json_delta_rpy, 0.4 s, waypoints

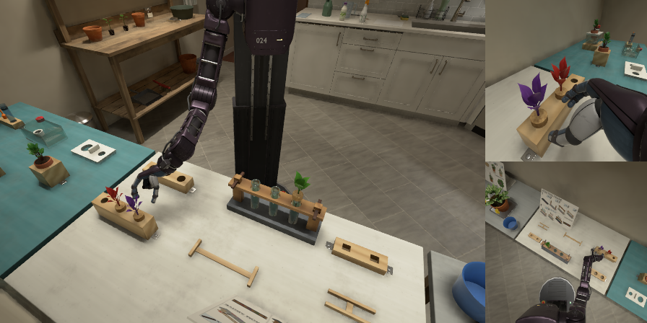R 487 -438 112, 58 -21 -79, -34 -94 0, 50, tips 13 8 105, 20 70 106, 5 70 105, -9 34 55, -18 32 50. Base. Camera 1035 -156 724, -75 5 -66, 7 100 0

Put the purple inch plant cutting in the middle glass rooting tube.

{"arm": {"position": {"x": 30.8, "y": -10.4, "z": -16.4}, "grip": 0.50, "thumb": {"thumb_x": 0.1, "thumb_y": 4.8, "thumb_z": 0.1}, "index": {"index_x": 0.0, "index_y": -2.7, "index_z": 0.0}, "middle": {"middle_x": 0.0, "middle_y": -2.7, "middle_z": 0.0}, "ring": {"ring_x": 0.0, "ring_y": -0.1, "ring_z": -0.1}, "little": {"little_x": 0.5, "little_y": 0.2, "little_z": -0.8}}, "base": {"forward": -0.2, "left": 0.0, "turn_left": 0.0}}
